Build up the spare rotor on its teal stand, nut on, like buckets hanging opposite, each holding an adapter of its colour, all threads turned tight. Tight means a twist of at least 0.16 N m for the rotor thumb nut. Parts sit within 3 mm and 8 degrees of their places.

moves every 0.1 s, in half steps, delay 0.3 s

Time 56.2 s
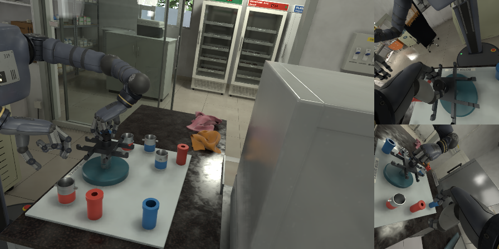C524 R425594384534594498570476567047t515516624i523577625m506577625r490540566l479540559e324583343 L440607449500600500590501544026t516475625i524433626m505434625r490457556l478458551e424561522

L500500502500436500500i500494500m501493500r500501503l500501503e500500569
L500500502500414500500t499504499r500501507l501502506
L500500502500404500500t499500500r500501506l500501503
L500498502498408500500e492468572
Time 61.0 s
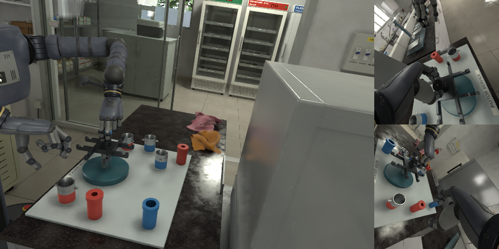C524 R425594384534594498570476567047t515516624i523577625m506577625r490540566l479540559e324583343 L440608449500600500490500600024t515473624i525434626m506434625r490458557l478459551e422548549

L494500501500572500500
L492500503500534500500
Lt495459481m499517492r500499499
hold
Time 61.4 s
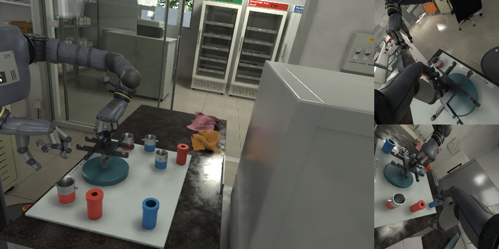C524 R425594383534594498570476567047t515516624i523577625m506577625r490540566l479540559e324583343 L441608448500600500552500586023t519473624i526434626m507435625r490458556l478459551e423562539

Rt500498500i501502500m500502500 Lt498463485i495523492m499515493
R497504509500494502500t500492500i501508500m500509500 Lt496482495i498510497m500507497
R497514517501488504500 Lt500501500i501500500m501500500r500501500
R496526527501480508500i500506500 Lt500502500i501498500m501498500
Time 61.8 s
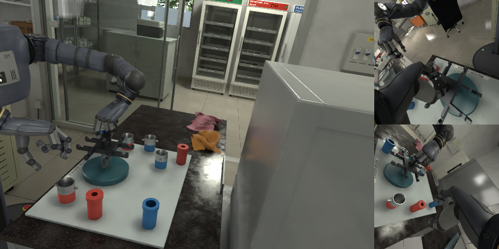C524 R425594383534594498570476567047t515516624i523577625m506577625r490540566l479540559e324583343 L441608448500600499563501578023t523473624i525434626m506437625r490457556l478459551e424563535

R495534533502470512500 Lt500503500i501497500m501497500
R496538539504460513500 L497488505t500503500i500496500m501497500
R497544541505452517500 L501470504t498507499i500492499m500492499r500500503l500501502
R499546541507448517500 L516460520501494496500t495507500i499492499m500490499r500501503l500502505
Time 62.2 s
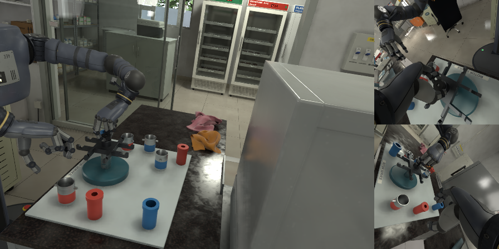C524 R425597387531595502564478573062t515508624i524585625m506586625r490540566l479540559e327585344 L440608448500600499563501577027t523476625i525433626m506435625r490458556l478459551e424563535

R499546541511448514500 L530462544499488492500t494504500i499495499r500501507l500501504
R497544541512452510500 L544488570496484489500t495501500m500497500r500501505
R498538539510460509500 L555520586493482485500i499500500l501500502e483506582
R499532531507470507500 L560540593493478483500r500500502e477510589
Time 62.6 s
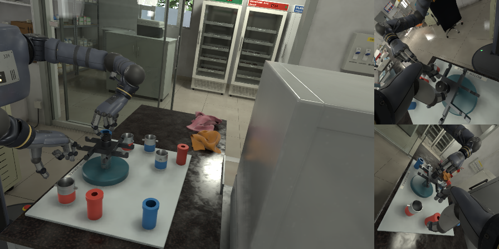C524 R424607396516598514538481591063t515508624i524586625m506586625r490540566l479540559e338591349 L441602450501600500562500578041t521482624i525425625m506426625r490458558l478460553e424560537

R498526523507480503500 L560546593493476481500t499500500r500500502l500500502
R496516513504488501500 L560548591491476481500r500500502l500500502
R499506504 L560546591489476484500r500500502
L557542586491480485500
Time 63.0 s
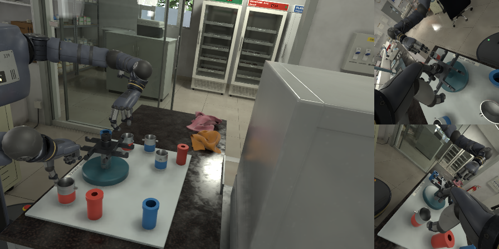C524 R423616404504597525510475596063t515508624i524586625m506586625r490540566l479540559e348596356 L453605468512599496550497586045t516483624i524423625m506423625r490459563l479460557e420561554

R500500500 L552540578492484487500l500500501e471514545
L541532560494488491500
L527520542497492494500
L514510522l501501501
